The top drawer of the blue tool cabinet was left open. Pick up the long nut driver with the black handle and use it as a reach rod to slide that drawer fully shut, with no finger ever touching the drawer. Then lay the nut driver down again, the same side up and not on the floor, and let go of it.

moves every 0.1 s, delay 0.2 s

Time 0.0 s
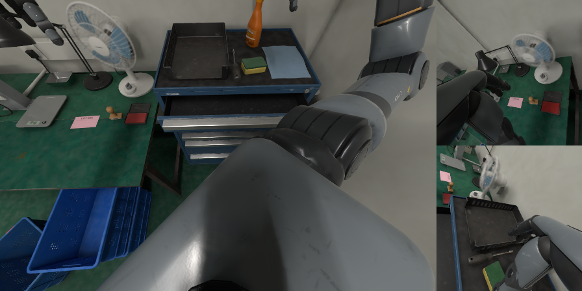C562 R528536379500600499426501567096t517487622i529606624m506607625r482607621e589552323 L410534337500600500574500433096t517513622i529394623m506393625r482393621e398504237

hold
R499506500500497501500t500506502i499494501m500494500r501494500
R497516502501492502500t500511502i499489501m500488500r501488500
R495524503502488503500t500512501i499489501m500488500r501489500
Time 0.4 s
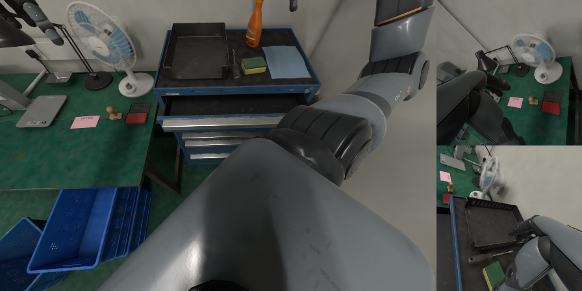C562 R528536379500600500426500567096t517487622i529606624m506607625r482606621e589552323 L410534337500600500574500433096t517513622i529394623m506393625r482393621e398504237

R495527504502485504500t500512500i499488500m500488500r501489500
R495529504501484504500t500510500i499488500m500488500r501488500
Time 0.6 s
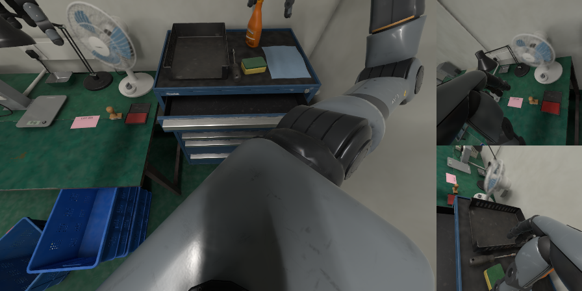C562 R527541379498600500421498561085t517496624i528597625m506598625r483598621e589554322 L410534337500600500574500433096t517513622i529394623m506393625r482393621e398504237

R494530504501484504500t500511500i499489500m500488500r501489500
R494530504502485504500t500512500i499489500m500488500r501488500
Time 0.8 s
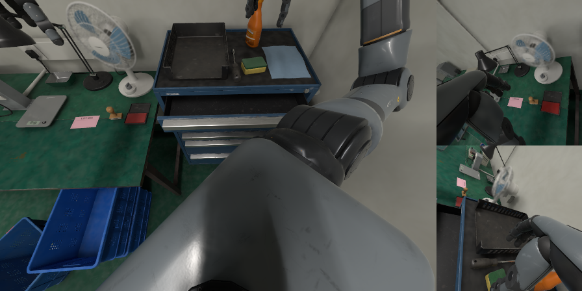C562 R526547380495600501414495551071t517503624i527590625m506591625r483591621e589559321 L410534337500600500574500433096t517513622i529394623m506393625r482393621e398504237

R494530504502485504500t500503500i500499500m500499500r501494500
R494529504501485504500t501515498i499492499m500497499r500495500
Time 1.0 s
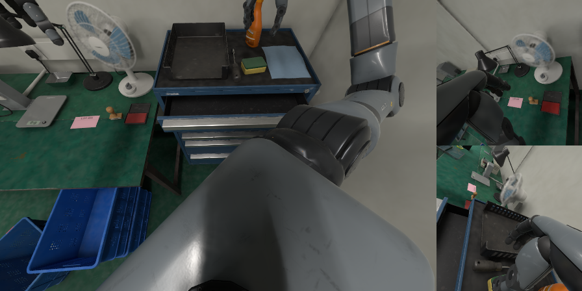C562 R524554381492600501409492540057t517509624i527582625m506583625r484584621e589563320 L410534337500600500574500433096t517513622i529394623m506393625r482393621e398504237

R495530504501484504500t500502500i500497500m500497500
R494530504502484505500t500499500i500499500m500499500
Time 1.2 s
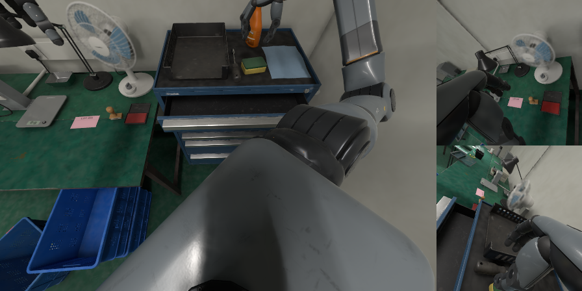C562 R523560382489599502405489529051t517513624i527580625m506581625r485579621e588567319 L410534337500600500574500433096t517513622i529394623m506393625r482393621e398504237

R494530504502485504500t500510498i499493499m500495499
R495527503501486503500t499500500i500500499m500498500
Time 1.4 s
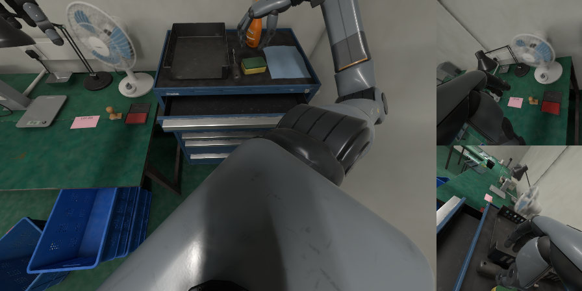C562 R522567382485599501403485517042t517518623i526576625m506578624r485577621e587571319 L410534337500600500574500433096t517513622i529394623m506393625r482393621e398504237

R496523502501488503500i500501500
R497515502501492503500
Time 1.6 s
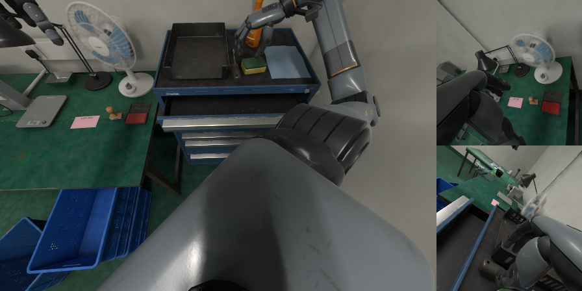C562 R520573383482598500402482506036t517522623i526573624m506577624r485577621e585574319 L410534337500600500574500433096t517513622i529394623m506393625r482393621e398504237

Rt500498500
hold
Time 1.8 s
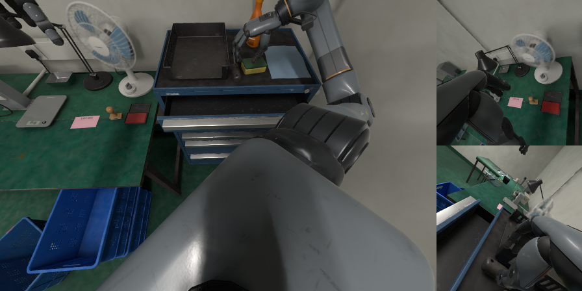C562 R519578384479598499402479497041t516518623i526576624m506576624r485577621e584576319 L410534337500600500574500433096t517513622i529394623m506393625r482393621e398504237

R500499499
hold
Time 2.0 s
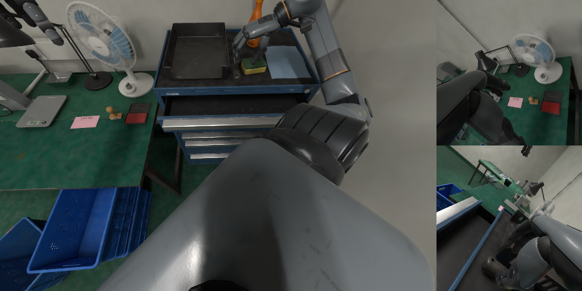C562 R519578384479598499402479496042t516517623i526576625m506576624r485577621e583577319 L410534337500600500574500433096t517513622i529394623m506393625r482393621e398504237

hold
R498505508
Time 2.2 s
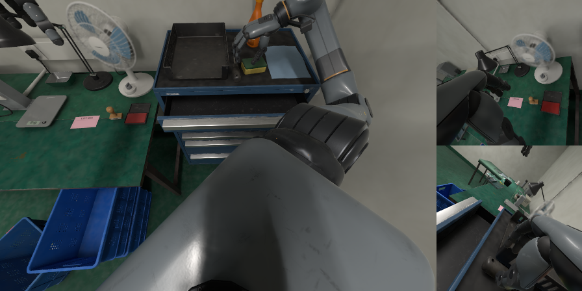C562 R519578384479598499402479496042t516517623i526576625m506576624r485577621e583577320 L410534337500600500574500433096t517513622i529394623m506393625r482393621e398504237

R496511515
R495518514
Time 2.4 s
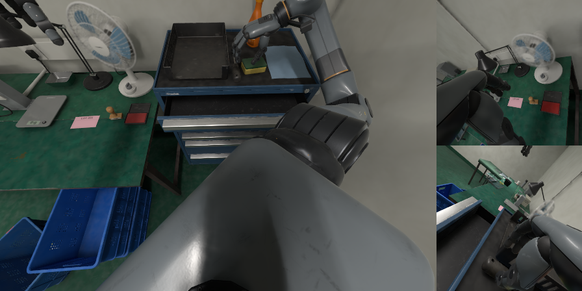C562 R519578384479598499402479496042t516517623i526576625m506576624r485577621e583577320 L410534337500600500574500433096t517513622i529394623m506393625r482393621e398504237

R494524509
R494526504
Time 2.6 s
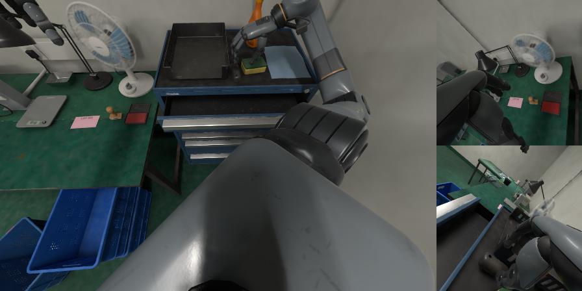C562 R518582388479598499402479496042t516517623i526576625m506576624r485577621e582577321 L410534337500600500574500433096t517513622i529394623m506393625r482393621e398504237

R495525501
R496520499e496510497
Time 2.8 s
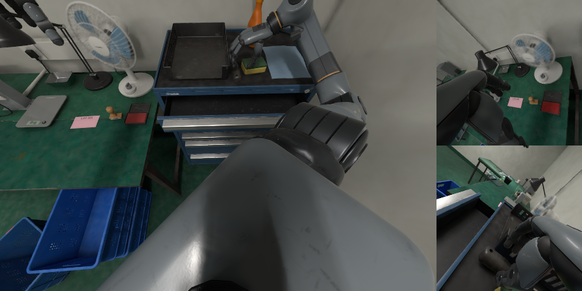C562 R516587389479598499402479496042t516517623i526576625m506576624r485577621e581578321 L410534337500600500574500433096t517513622i529394623m506393625r482393621e398504237

R497514500
R497510500500499499500
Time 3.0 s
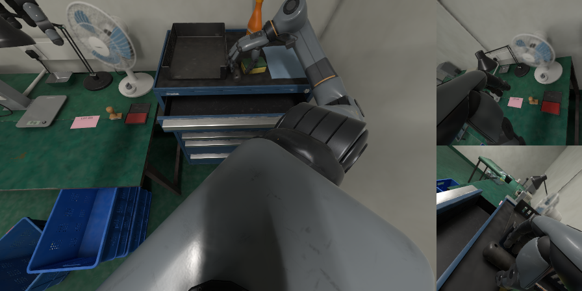C562 R515593389479598499402479496042t516517623i526576625m506576624r485577621e581580321 L410534337500600500574500433096t517513622i529394623m506393625r482393621e398504237

R499509500
R500506500
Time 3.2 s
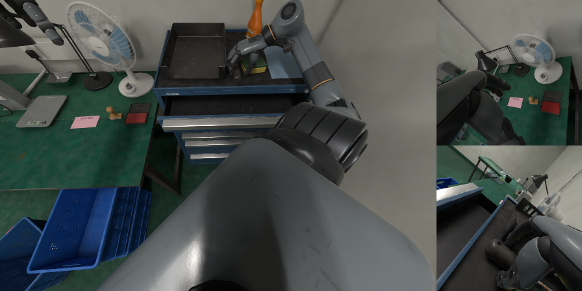C562 R515595390479598499402479496043t516517623i526577625m506577624r485577621e580582320 L410534337500600500574500433096t517513622i529394623m506393625r482393621e398504237

hold
Rt500504500i500500501r500495500
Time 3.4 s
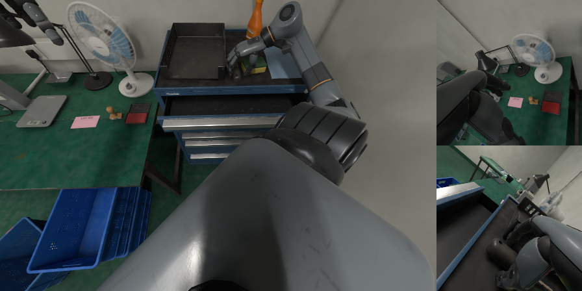C562 R515596390479598499402479495043t516517623i526577625m506577624r485577621e580582320 L410534337500600500574500433096t517513622i529394623m506393625r482393621e398504237

Ri500501500
Ri500499500r500495500
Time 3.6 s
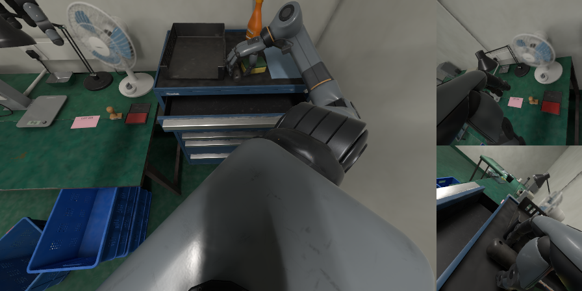C562 R514596390479598499402479495043t516518623i526577625m506577624r485577621e580582321 L410534337500600500574500433096t517513622i529394623m506393625r482393621e398504237

Rt501504500r500499500
Ri500499500
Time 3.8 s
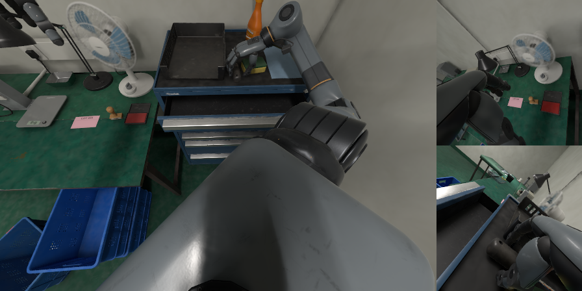C562 R514596390480598499402480495041t516519623i526578625m506577624r485573621e580582321 L410534337500600500574500433096t517513622i529394623m506393625r482393621e398504237

Rt501504500
hold
Rt500503500
Rt500503500
Rt500503500
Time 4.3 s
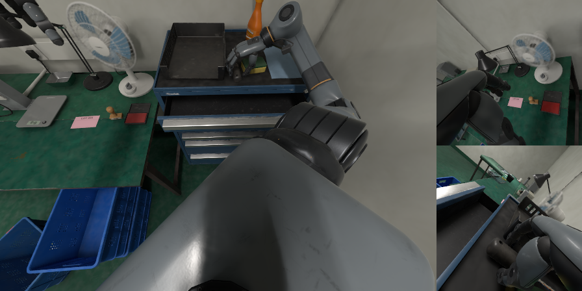C562 R514596390480598499402480495038t517522623i526578625m506577624r485573621e580582321 L410534337500600500574500433096t517513622i529394623m506393625r482393621e398504237

Rt500503500
Rt500503500
hold
Rt500503500
hold
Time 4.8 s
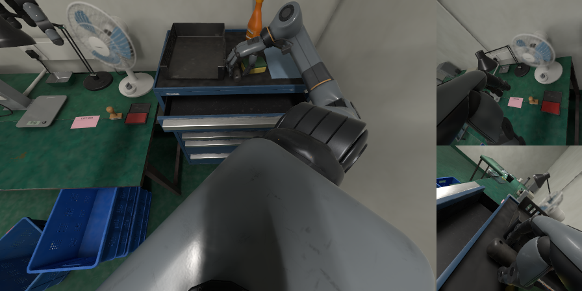C562 R514596390479598499402479495036t516525623i526577625m506577624r485573621e580582320 L410534337500600500574500433096t517513622i529394623m506393625r482393621e398504237

Rt500502500
Rt500502500
Rt500502500
hold
Rt500502500
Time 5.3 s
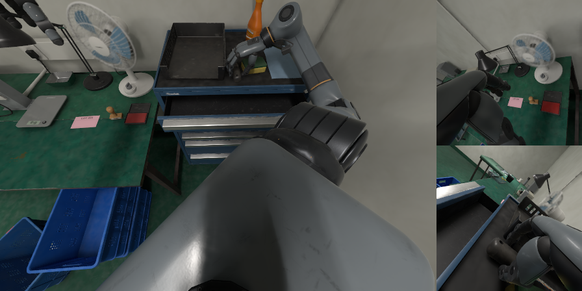C562 R514596390479598499402479495033t516528623i526577625m506577624r485573621e580582320 L410534337500600500574500433096t517513622i529394623m506393625r482393621e398504237

hold
Rt500498500
Rt501510497i499492499m500496499r500497499
Rt503523492i499485497m500492498r500496499
Rt504531487i498481495m500490497r500495499
hold
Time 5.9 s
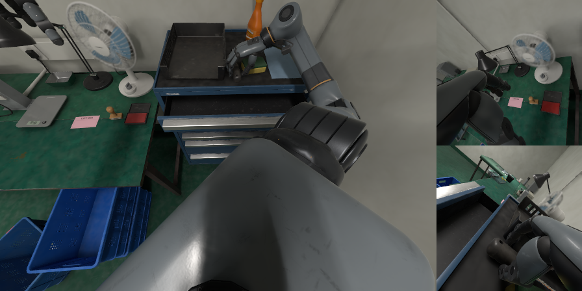C562 R514596390479598499402479495031t516529623i526576625m506577624r485573621e580582320 L410534337500600500574500433096t517513622i529394623m506393625r482393621e398504237

Rt504529488m500490498
Rr500495499
hold
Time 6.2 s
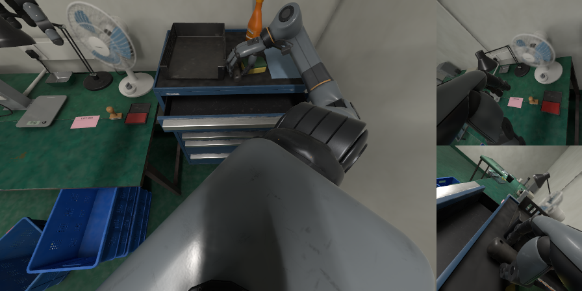C562 R514596390479598499402479495028t516531622i526575624m506576624r485572621e580582320 L410534337500600500574500433096t517513622i529394623m506393625r482393621e398504237

hold
R501500500 L500499500
R501497500e500497499 L500495500e500495500
R500491500e500491499 L500490500e500489500
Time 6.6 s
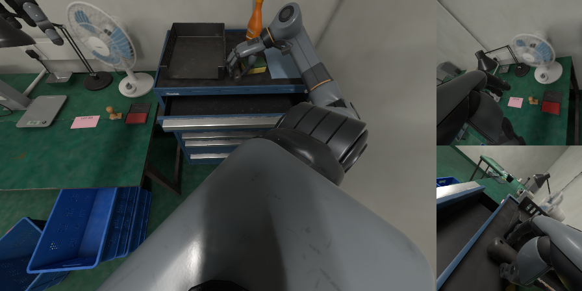C562 R514596390479598499402479495028t516531622i526575624m506576624r485572621e580582320 L410534337500600500574500433096t517513622i529394623m506393625r482393621e398504237

R500485500e500485499 L500485500e500484500
R500480499e500481500 L500481499e500481500
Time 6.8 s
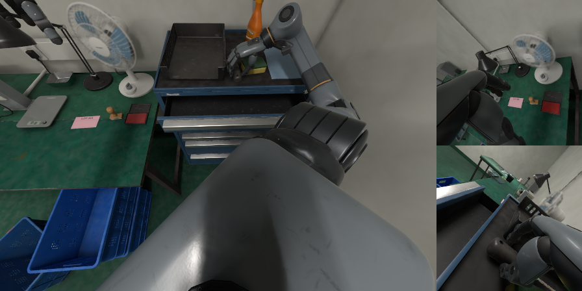C562 R515597389479598499402479495028t516530623i526575624m506575624r485572621e580583320 L410534337500600500574500433096t517513622i529394623m506393625r482393621e398504237

R500475499e500479500 L500476499e501479501
R500472500e501477501 L500474500e501478501
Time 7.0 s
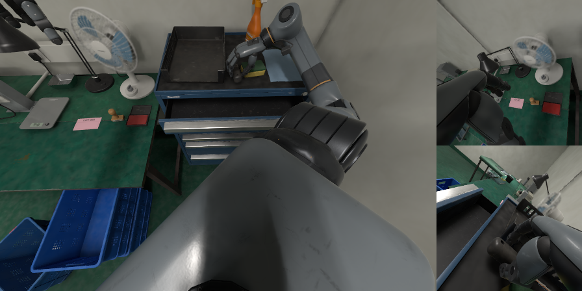C562 R515597389480598499402480495028t516530623i526574624m506575624r485572621e580582320 L410534337500600500574500433096t517513622i529394623m506393625r482393621e398503237

R500476500e501478500 L500477500e501479500
R500480500e500481499 L500480499e500480500
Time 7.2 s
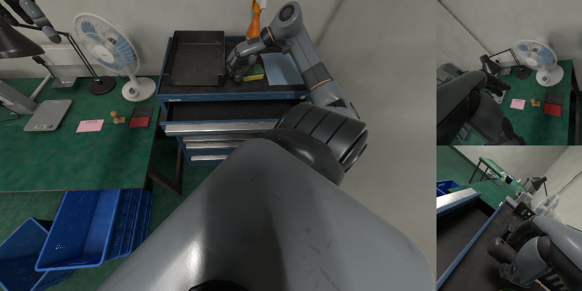C562 R515596389480598499402480495028t516530623i526574624m506575624r485572621e580583320 L410533337500600500574500433096t517513622i529394623m506393625r482393621e399504237

R500480500e500481499 L500480499e500480500
R500480500e500481499 L500481500e500481500
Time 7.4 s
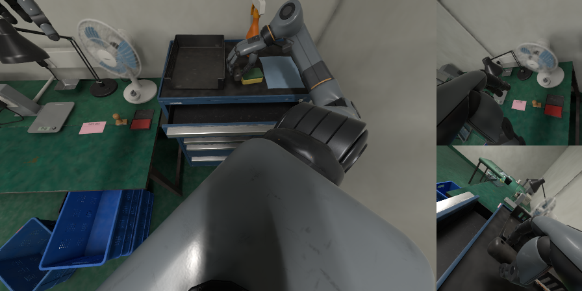C562 R515595389480598499402480495028t516530623i526574624m506575624r485572621e580582320 L410532337500600500574500433096t517513622i529394623m506393625r482393621e399504237

R500480500e501480499 L500481500e500481500
R500480499e501481499 L500481499e500481500
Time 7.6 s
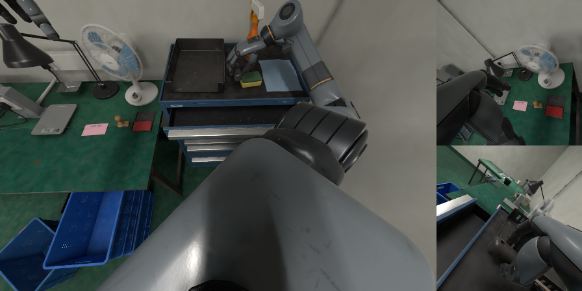C562 R515595389480598499402480495028t516530623i526574624m506575624r485572621e580583320 L410532337500600500574500433096t517513622i529394623m506393625r482393621e399504237

R500481499e500482499 L500481499e500481500
R500481500e500482499 L500482499e499481500
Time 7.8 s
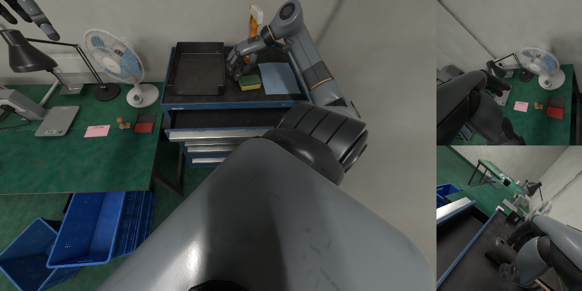C562 R515595390480598499402480495028t516530623i526574624m506575624r485572621e580582320 L410532337500600500574500433096t517513622i529394623m506393625r482393621e399504237

R500480500e500480499 L500481500e500480500
R499479500501500500500e500480499 L500479500e500479500
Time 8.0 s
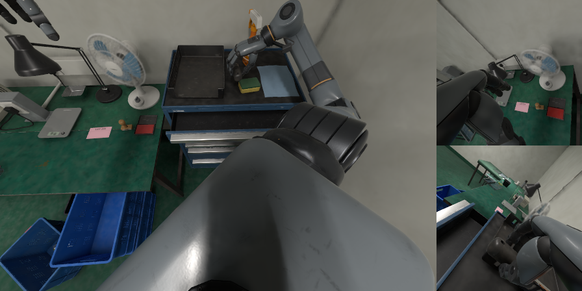C562 R515595389480598499402480495028t516530623i526574624m506575624r485572621e580583320 L410532337500600500574500433096t517513622i529394623m506393625r482393621e399504237

R499478500e500479499 L500479499e500479500
R500478499e501479499 L500479499e500479500
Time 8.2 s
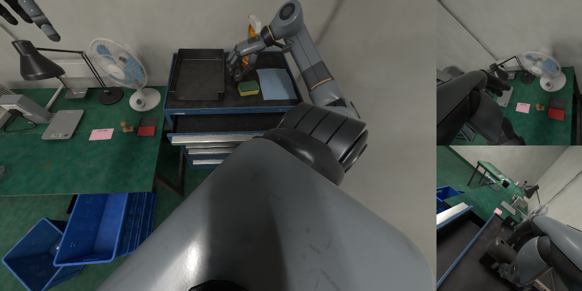C562 R515595389480598499402480495028t516530623i526574624m506575624r485572621e580583320 L410532337500600500574500433096t517513622i529394623m506393625r482393621e399504237

R501480499e501480499 L500480500e500480500
R500480500e500480500 L500480500e500480500
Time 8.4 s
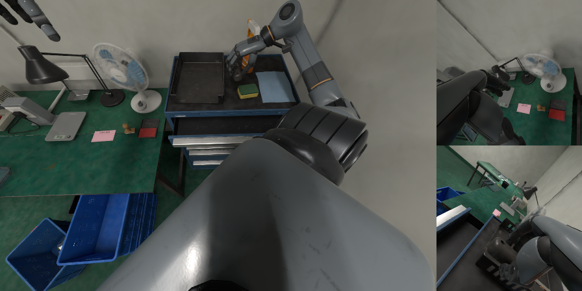C562 R514595390479598499402479495028t516530623i526574624m506575624r485572621e580583320 L410533337500600500574500433096t517513622i529394623m506393625r482393621e399504237

R500480500e500480500 L500480500e500480500
R500479500e500480500 L500480499e500480500
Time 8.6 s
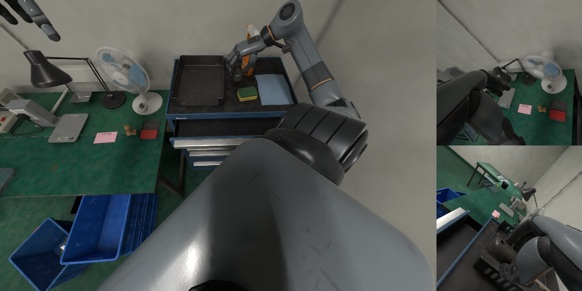C562 R515595389480598499402479495028t516530623i526574624m506575624r485572621e580583320 L410532337500600500574500433096t517513622i529394623m506393625r482393621e399504237

R500479499e500480500 L500480499e500480500
R500480499e500481499 L500481499e499481500
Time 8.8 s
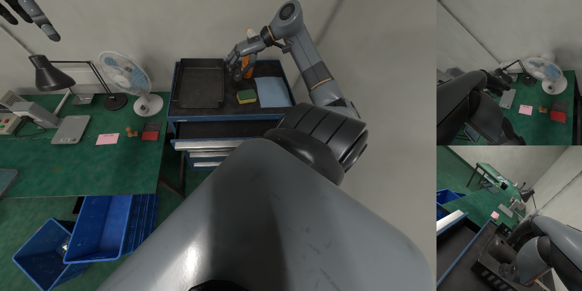C562 R514595389480598499402480495028t516530623i526574624m506575624r485572621e580583320 L410532337500600500574500433096t517513622i529394623m506393625r482393621e399504237

R500484499e500482498 L499484499e498482500
R500489500e500486498 L500489500e498485499
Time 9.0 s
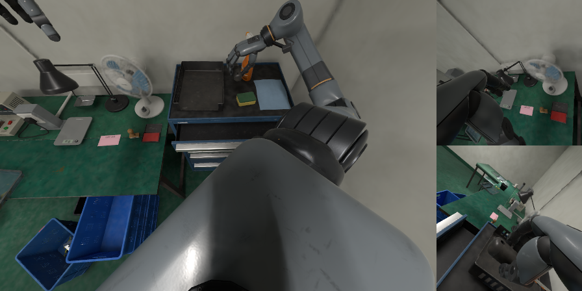C562 R514595389480598499402480495028t516530623i526574624m506575624r485572621e580583320 L410532337500600500574500433096t517513622i529394623m506393625r482393621e399504237

R500495500e500493499 L500494500e499492500
Le500498500
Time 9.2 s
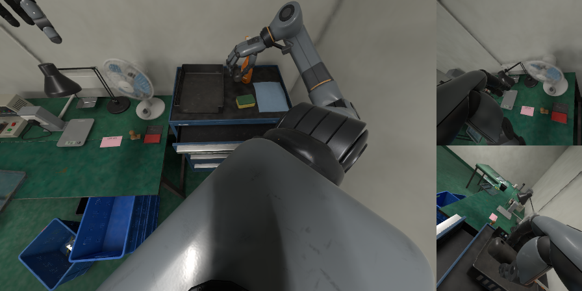C562 R514596389479598499402479495028t516530623i526574624m506575624r485572621e580583320 L410534337500600500574500433096t517513622i529394623m506393625r482393621e398505237

R500499500
hold
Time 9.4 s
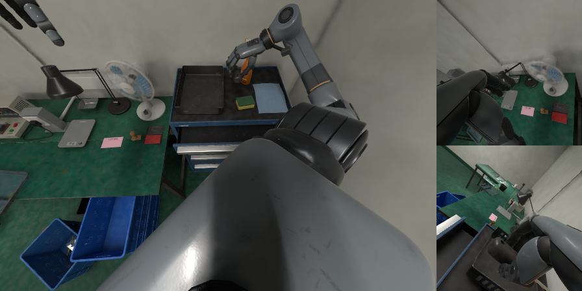C562 R514597389479598499402479495028t516530623i526574624m506575624r485572621e580582320 L410534337500600500574500433096t517513622i529394623m506393625r482393621e398504237

hold
R500499498500500501500
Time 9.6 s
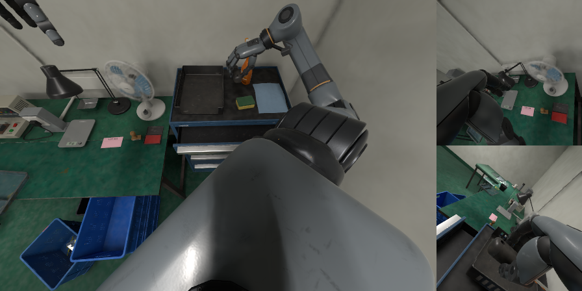C562 R515597389480598499402480495028t516530623i526574624m506575624r485572621e580582319 L410534337500600500574500433096t517513622i529394623m506393625r482393621e398504237

R501505490501500503500
R502512479502501505500
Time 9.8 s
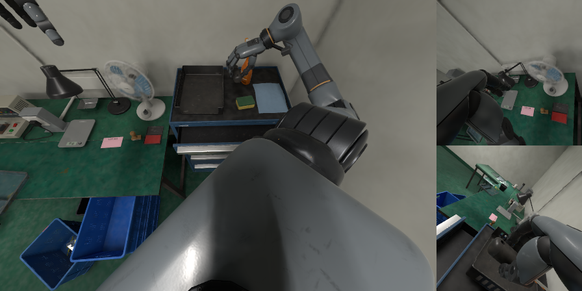C562 R514597389479598499402479495028t516530623i526574624m506575624r485572621e580582320 L410534337500600500574500433096t517513622i529394623m506393625r482393621e398504237

R504518468502501508500
R505522459502501511500
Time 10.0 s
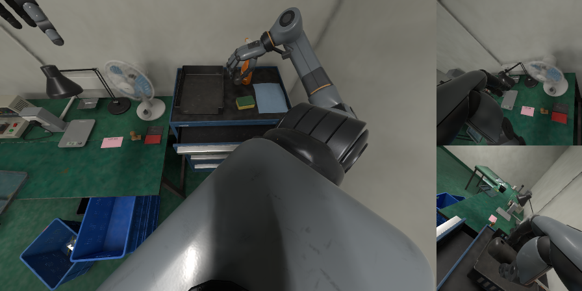C562 R515599386477597500403477495028t516530623i526574624m506575624r485572621e580584317 L410534337500600500574500433096t517513622i529394623m506393625r482393621e398504237

R505526454502501512500
R504527453503501512500
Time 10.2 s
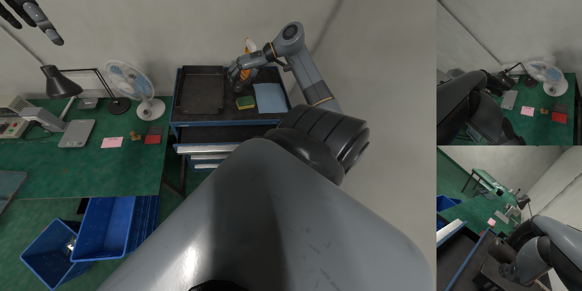C562 R515603379470595501405470496028t517530623i526574624m506575624r485572621e582589309 L410534337500600500574500433096t517513622i529394623m506393625r482393621e398504237

R504528453503501512500 L499500499
R504528454502501513500
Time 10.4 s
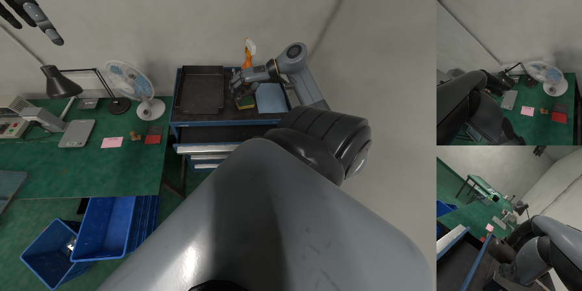C562 R516609369461592503408461496028t517530623i526574624m506575624r485571621e582595296 L410534337500600500574500433096t517513622i529394623m506393625r482393621e398504237

R504528453502501513500e480512440
R504527453502500512500e484502444
